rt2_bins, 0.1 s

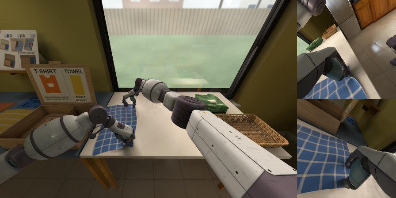R 937 168 21, 1 0 -100, 29 96 0, 50, tips 21 23 153, 30 93 155, 6 93 154. L 571 129 21, 0 -2 -100, -1 100 -2, 0, tips 15 -56 152, 27 -58 153, 4 -63 155. Base. Head 0 35. Camera 231 0 583, 82 0 -57, 0 -100 0

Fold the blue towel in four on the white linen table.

0 128 128 128 128 128 128 180 128 131 128 128 125 128 128 125 128 128 128 128 128 128 128 255 128 128 128 128 128 128 128 128 128 128 128 128 128 128
